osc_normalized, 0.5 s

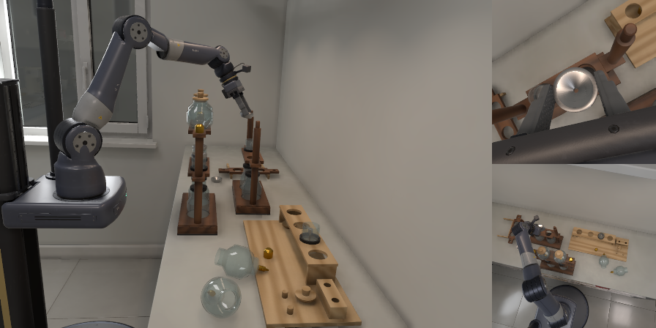R 595 262 1194, 51 -14 -85, -26 -97 0, 50. Base. Camera 438 -1151 1399, 11 95 -28, 99 -10 5

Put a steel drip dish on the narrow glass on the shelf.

[-0.179, 0.523, -0.420, -0.043, -0.165, 0.074, 0.20, 0.000, 0.000, 0.000]
